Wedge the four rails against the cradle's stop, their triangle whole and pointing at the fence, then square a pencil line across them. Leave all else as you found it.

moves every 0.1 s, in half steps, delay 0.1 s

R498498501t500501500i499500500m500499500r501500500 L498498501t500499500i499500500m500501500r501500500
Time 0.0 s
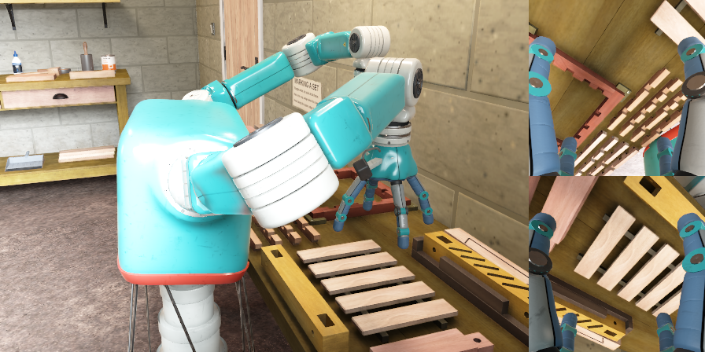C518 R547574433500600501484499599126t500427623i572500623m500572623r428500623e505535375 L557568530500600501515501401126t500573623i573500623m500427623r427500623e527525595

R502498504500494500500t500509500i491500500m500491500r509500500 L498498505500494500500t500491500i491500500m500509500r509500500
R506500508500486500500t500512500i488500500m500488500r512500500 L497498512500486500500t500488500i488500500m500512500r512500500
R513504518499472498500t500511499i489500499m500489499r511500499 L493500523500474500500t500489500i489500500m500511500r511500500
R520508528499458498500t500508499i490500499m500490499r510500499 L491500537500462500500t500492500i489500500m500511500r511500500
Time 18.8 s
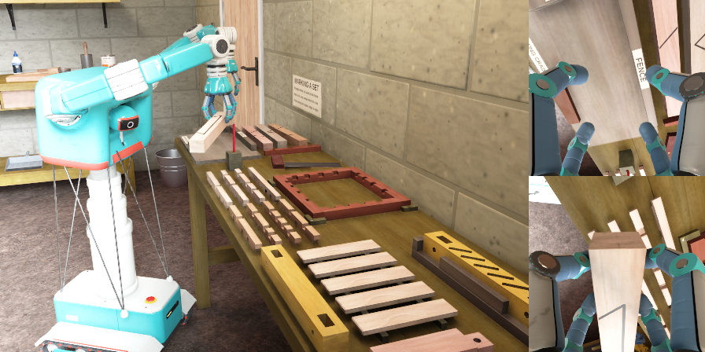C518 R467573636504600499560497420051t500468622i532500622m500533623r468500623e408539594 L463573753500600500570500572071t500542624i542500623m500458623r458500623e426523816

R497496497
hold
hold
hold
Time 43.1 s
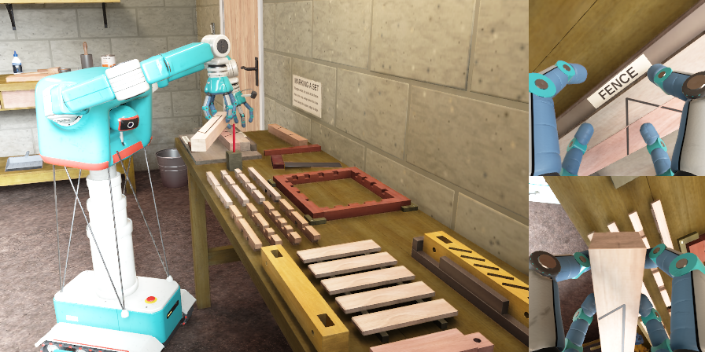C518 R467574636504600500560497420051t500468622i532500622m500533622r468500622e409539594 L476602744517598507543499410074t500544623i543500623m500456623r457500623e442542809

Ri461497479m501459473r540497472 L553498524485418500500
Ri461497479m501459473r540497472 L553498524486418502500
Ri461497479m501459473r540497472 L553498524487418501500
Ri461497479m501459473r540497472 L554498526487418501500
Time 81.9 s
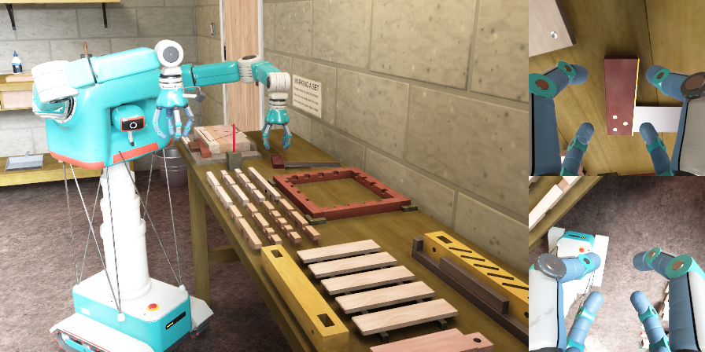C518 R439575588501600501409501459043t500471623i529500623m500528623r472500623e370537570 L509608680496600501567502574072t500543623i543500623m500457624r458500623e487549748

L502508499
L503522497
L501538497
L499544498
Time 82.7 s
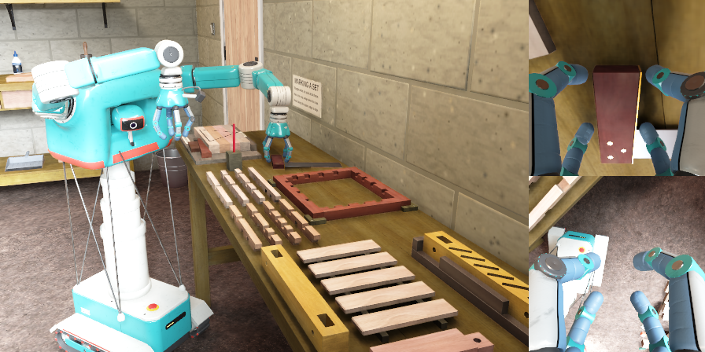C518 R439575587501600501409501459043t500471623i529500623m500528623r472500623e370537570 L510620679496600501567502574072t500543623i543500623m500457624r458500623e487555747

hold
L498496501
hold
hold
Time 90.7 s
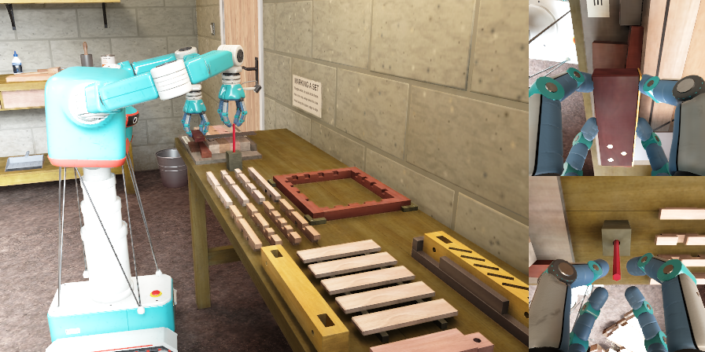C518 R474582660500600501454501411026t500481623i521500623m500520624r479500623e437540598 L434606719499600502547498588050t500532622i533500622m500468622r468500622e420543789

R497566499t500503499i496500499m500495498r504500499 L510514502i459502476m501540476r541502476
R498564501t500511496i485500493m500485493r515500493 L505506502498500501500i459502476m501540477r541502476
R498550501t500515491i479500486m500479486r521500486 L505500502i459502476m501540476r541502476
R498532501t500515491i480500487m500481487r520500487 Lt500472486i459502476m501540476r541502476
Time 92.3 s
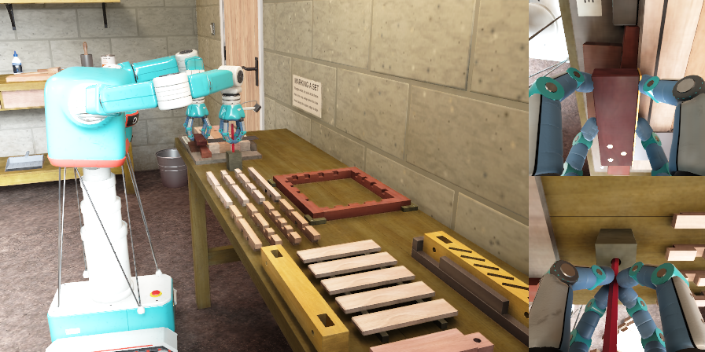C518 R473599660500600501454501411007t500487619i510500617m500508617r489500617e438547596 L435609719498600501547500588050t500532622i533500622m500468622r468500622e421546789

R500508500 Li459502476m501540476r541502476
R500504500 Li459502476m501540476r541502476
Rt500497502i504500503m500506503r496500503 Li459502476m501540476r541502476
Rt500495502i507500504m500509504r493500504 Li459502476m501540476r541502476
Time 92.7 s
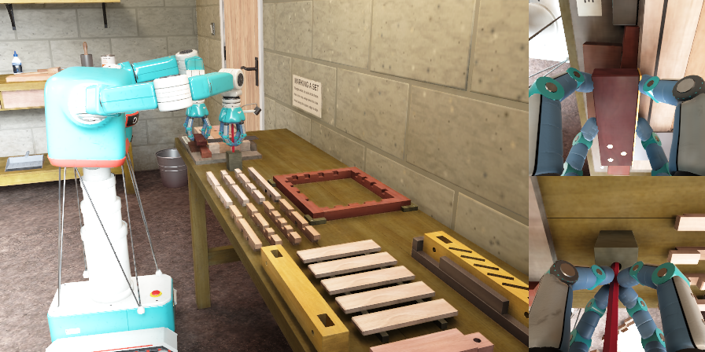C518 R473601660500600501454501411008t500487619i510500617m500508617r489500618e438548596 L435609719498600501547500588050t500532622i533500622m500468622r468500622e421546789

Rt500494503i509500505m500510505r492500505 Li459502476m501540476r541502476
Rt500495502i507500503m500508504r493500503 Li459502476m501540476r541502476
Ri505500502 Li459502476m501540476r541502476
Rt500498501m500503501 Li459502476m501540476r541502476
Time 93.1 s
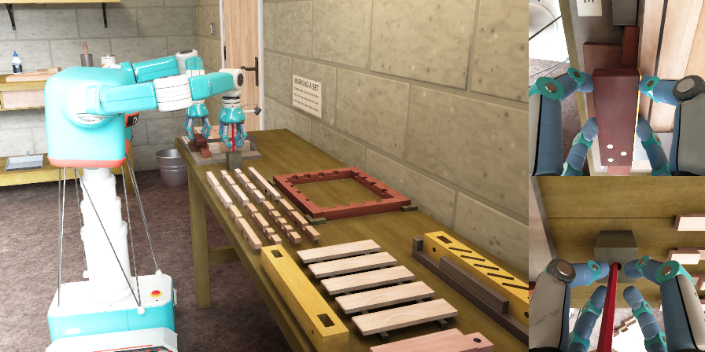C518 R473601660500600501454501411025t500481622i519500622m500519622r481500622e438548596 L436609719498600501547500588050t500532622i533500622m500468622r468500622e421546789

R503498501 Li459502476m501540476r541502476
Li459502476m502540476r541502476
Li459502476m502540476r541502476
Rr499500500 Li459502476m502540476r541502476
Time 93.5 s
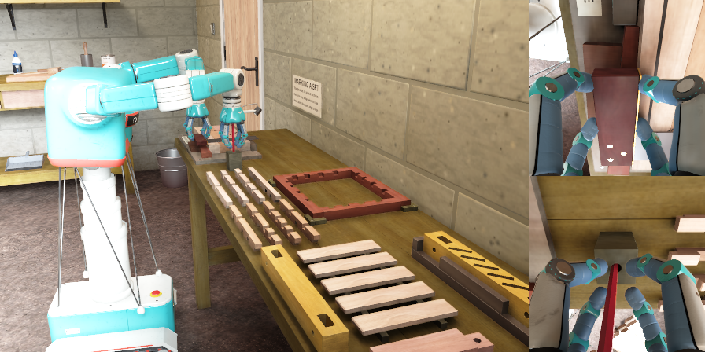C518 R474601660500600501454501411028t500479623i520500623m500521623r480500623e439549596 L436609719498600501547500588050t500532622i533500622m500468622r468500622e421546789

Li459502475m502540476r541502476
Rt500505500i496500500m500496500r504500500 Li459502475m502540476r541502476
Li459502476m502540476r541502476
Rt500505500i496500500m500496500 Li459502476m502540476r541502476
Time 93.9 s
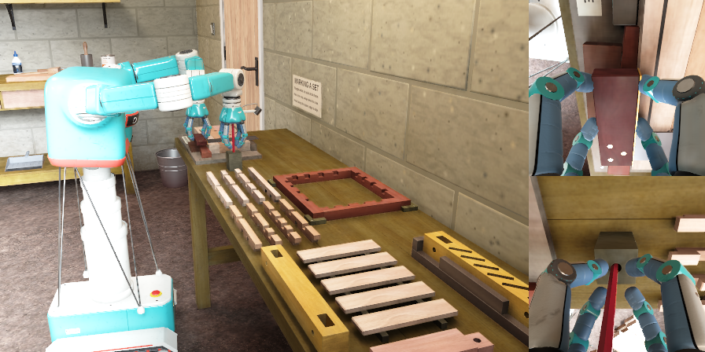C518 R474601660500600501454501411024t500481623i519500623m500519623r481500623e439549596 L436609719498600501547500588050t500532622i533500622m500468622r468500622e421546789

Rt500505500i496500500m500496500r504500500 Li459502475m502540476r541502475
Rt500505500i496500500m500496500r504500500 Li459502475m502540476r541502475
Rt500505500i495500500m500496500r504500500 Li459502475m502540476r541502476
Rt500505500i495500500m500495500r505500500 Li459502475m502540476r541502476
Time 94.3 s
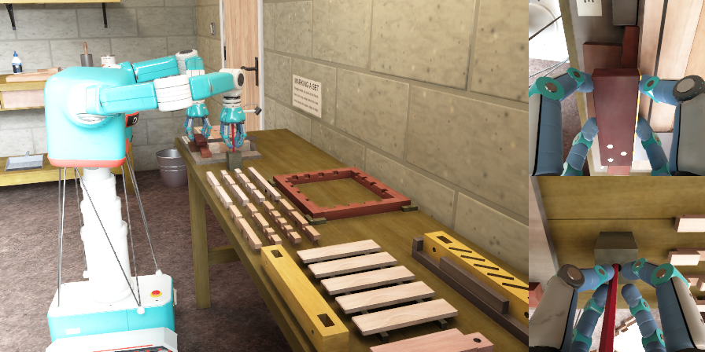C518 R474601660500600501454501411015t500487623i515500623m500515623r484500623e439549596 L436609719498600501547500588050t500532622i533500622m500468622r468500622e421546789

Rt500505500i495500500m500495500r505500500 Li459502475m502540476r541502476
Rt500505500i495500500m500495500r505500500 Li459502475m502540476r541502475
Rt500506500i495500500m500495500r505500500 Li459502475m502540476r541502476
Rt500500499i495500500m500500499r500500499 Li459502475m502540476r541502476
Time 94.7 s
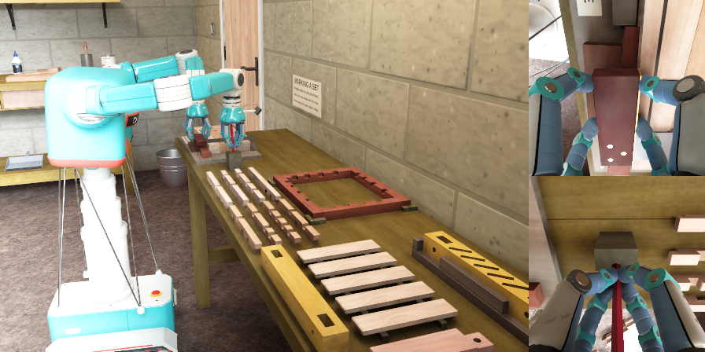C518 R474601660500600501454501411005t500492624i509500624m500511624r489500624e439549596 L436609719498600501547500588050t500532622i533500622m500468622r468500622e421546789

Ri494500499m500500499r500500499 Li459502475m502540476r541502476
Rt500510495i489500494m500488494r512500494 Li459502475m502540476r541502476
Rt500522487i474500480m500472482r528500482 Li459502475m502540476r541502476
Rt500526483i469500473m500468475r533500475 Li459502475m502540476r541502476
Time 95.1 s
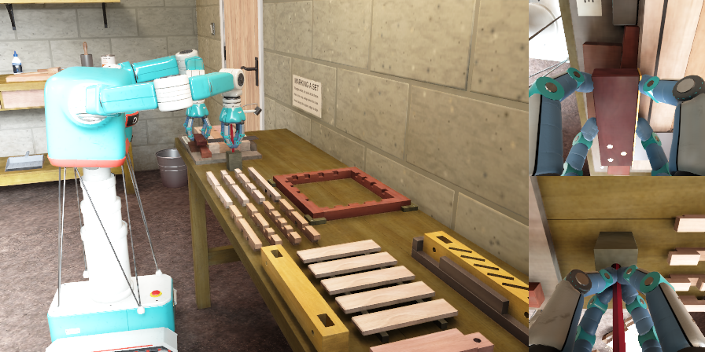C518 R474601660500600501454501411003t500493624i507500624m500510623r490500623e439549596 L436609719498600501547500588050t500532622i533500622m500468622r468500622e421546789

Li459502475m502540476r541502476
Rm500468475r530500477 Li459502475m502540476r541502476
Rt500523483r529500477 Li459502475m502540476r541502476
L504498505i459502475m502540476r541502476
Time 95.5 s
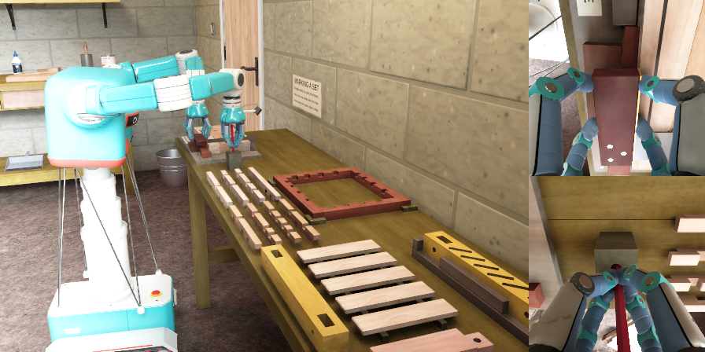C518 R474601660500600501454501411001t500495623i507500623m500510623r492500623e439549596 L436609719498600501547500588050t500532622i533500622m500468622r468500622e421546789

Li459502475m502540476r541502476
R500492500 L505498502502498499500i459502475m502540476r541502476
R498480501 Li459502475m502540476r541502476
R499462498 Li459502475m502540476r541502476
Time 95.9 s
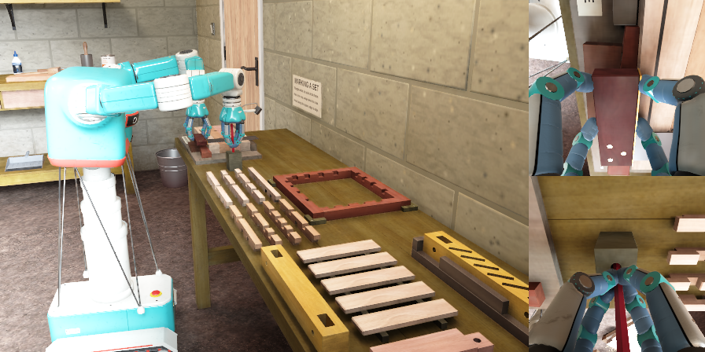C518 R474600660500600501454501411001t500495623i506500623m500510623r492500623e439548596 L436609719498600501547500588050t500532622i533500622m500468622r468500622e421546789

R499444498 Li459502475m502540476r541502476
R493434508503496501500 Li459502475m502540476r541502476
R480434524508488498500i470501475m501468474 Li459502475m502540476r541502476
R461452544514478496500e497480503 Li459502475m502540476r541502476
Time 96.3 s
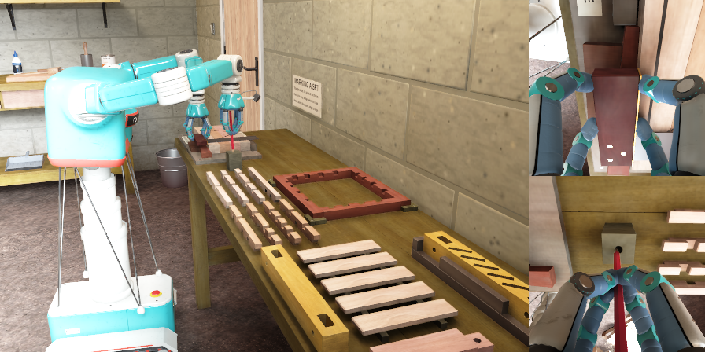C518 R473588661500600503456502410001t500495623i506500623m500509623r492500623e438544597 L436609719498600501547500588050t500532622i533500622m500468622r468500622e421546789

R441484567522466494500e497492499 Li459502475m502540476r541502476
R430506578524460491500i471501475m501468474r529501477e503508501 Li459502475m502540476r541502476
R429512579525458488500t501525481i469501473m501466472r531501475 Li459502475m502540476r540502476
R436510571524462489500t501526479i468501470m501465469r532501472 Li459502475m502540476r540502476
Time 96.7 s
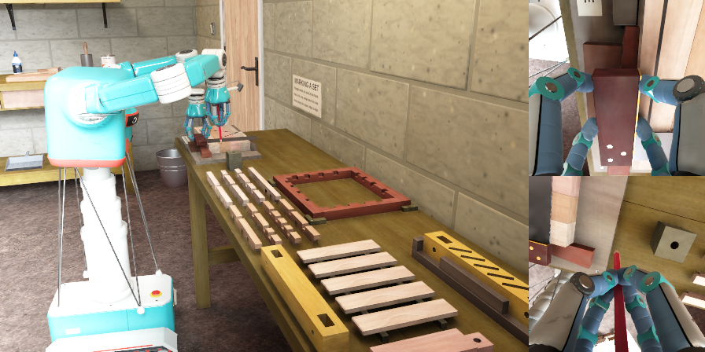C518 R460585676504598518480519404001t500495623i506500623m500509623r492500623e438542597 L436609719498600501547500588050t500532622i533500622m500468622r468500622e421546789

R448508559518470492500t501526479i468501470m501465469 Li459502475m502540476r540502476
R463506544515478493500t501526479i468501471m502465469r532501473 Li459502475m502540476r540502476
R474504530511486495500t501526479i468501471m502465469r532501473 Li459502475m502540476r540502476
R485502516505492497500t501526479i468501471m502465469r532501473 Li459502475m502540476r540502476
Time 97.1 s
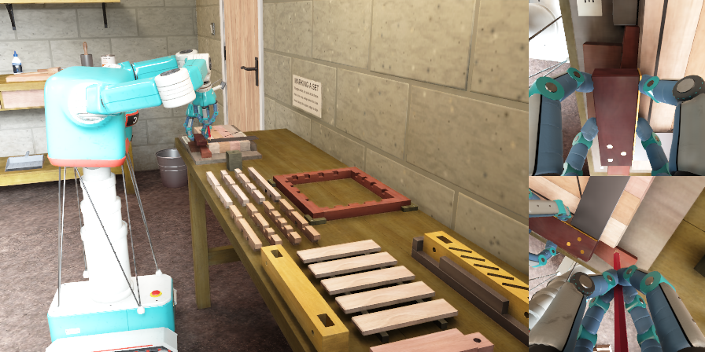C518 R450587687505595531501531405001t500495623i506500623m500509623r492500623e440546600 L436609719498600501547500588050t500532622i533500622m500468622r468500622e421546789

Rt501526479i468501471m502465469r532501473 Li459502475m502540476r540502476
Rt501526479i468501471m502465469r532501473 Li459502475m502540476r540502476
R500498500t501526479i468501471m502465469r532501473 Li459502475m502540476r540502476
Rt501526479i468501472m502465469r532501473 Li459502475m502540476r540502476
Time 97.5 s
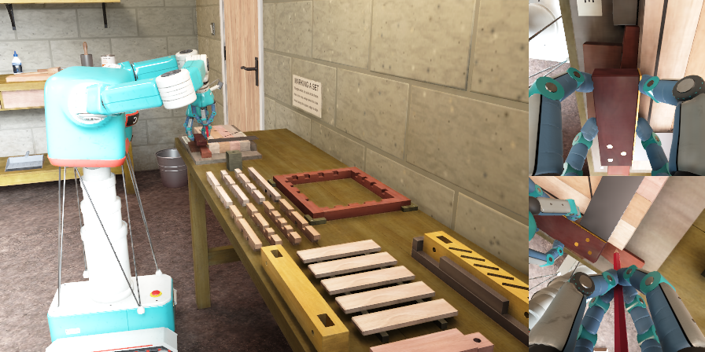C518 R448588689505594533505533406001t500495623i506500623m500509623r492500623e440546600 L436609719498600501547500588050t500532622i533500622m500468622r468500622e421546789

R500500504t501526479i468501472m502465469r532501473 Li459502475m502540476r540502476
R500506515t501526479i468501472m502465469r532501473 Li459502475m502540476r540502476
R498510521498500501500t501526479i468501472m502465469r532501473 Li459502475m502540476r540502476
R497512517t501526479i468501472m502465469r532501473 Li459502475m502540476r540502476
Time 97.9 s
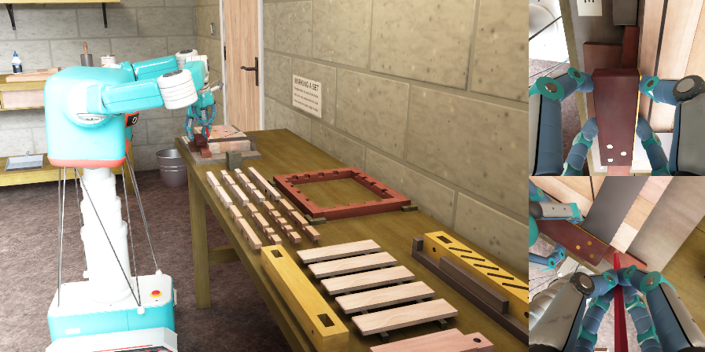C518 R448589692504594533505533406001t500495623i506500623m500509623r492500623e441547602 L436609719498600501547500588050t500532622i533500622m500468622r468500622e421546789

R496512511501498502500t501526479i468502472m502464469r532502473 Li459502475m502540476r540502476
R495512509t501526479i469502472m502464468r532502473 Li459502475m502540476r540502476
R496506506500500500500t501526479i469502472m503464468r532502473 Li459502475m502540476r540502476
Rt501526479i469502472m503464468r532502473 Li459502475m502540476r540502476
